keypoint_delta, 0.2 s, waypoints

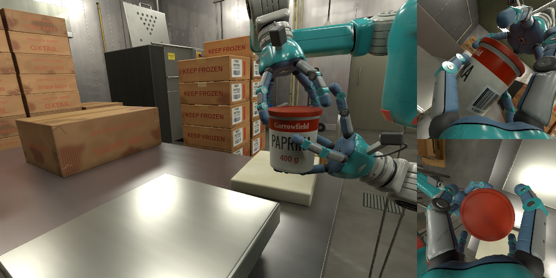R 151 63 412, 16 94 -31, -44 35 82, 126, tips 0 -67 123, 66 0 123, 0 76 122, -67 0 123. L 161 106 407, -87 -42 25, 41 -91 -11, 126, tips 0 97 106, 46 0 126, 0 -76 122, -45 0 126. Camera 326, -1 25 97, 100 5 0

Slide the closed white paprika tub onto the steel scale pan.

R492511515511466480520505464t500500500i500500500m500500500r499500500 L500499500500501500500501500t500501500i483500499m500510504r518500498
